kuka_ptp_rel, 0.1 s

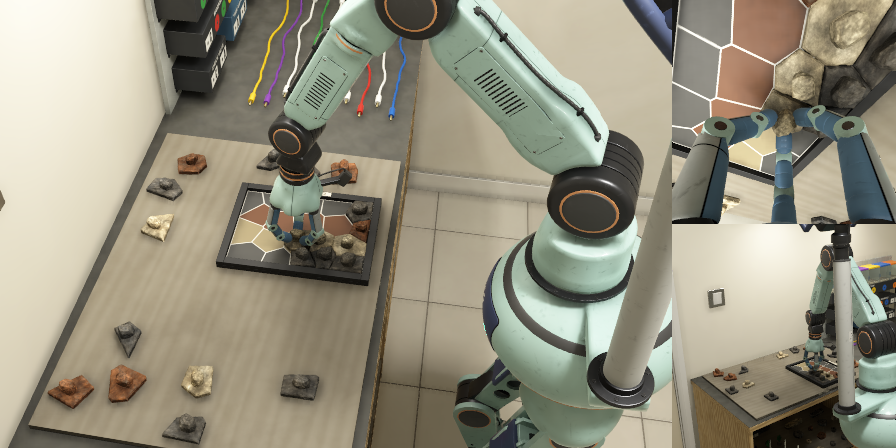R joints 12 38 112 4 24 -106, 453 -92 48, 4 1 -100, -1 100 1, 17, tips 0 -16 146, 16 9 145, -13 8 146. Torso joints 315. Base. Camera 222 876 1145, 11 -67 -73, -99 -17 1

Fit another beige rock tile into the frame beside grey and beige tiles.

PTP_REL {A1 -0.01, A2 0.09, A3 0.08, A4 0.04, A5 -0.17, A6 -0.03}
GRIP(2.4)
